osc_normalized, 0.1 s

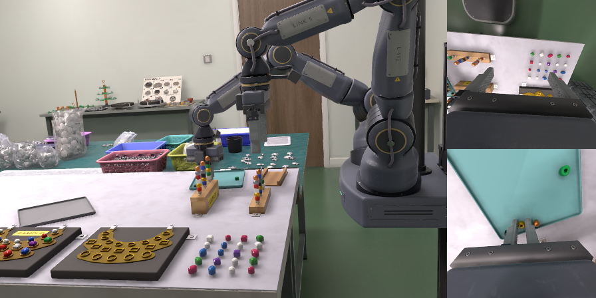R 597 -52 873, 0 0 -100, -99 17 0, 15. L 363 330 1079, 0 0 -100, 0 100 0, 110. Base. Camera 208 1390 1297, 22 -95 -21, -98 -20 -8

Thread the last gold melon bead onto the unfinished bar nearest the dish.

[-0.002, 0.002, 0.045, 0.000, 0.000, 0.000, 1.00, 0.000, 0.000, 0.000, 0.000, 0.000, 0.000, -1.00, 0.000, 0.000, 0.000]
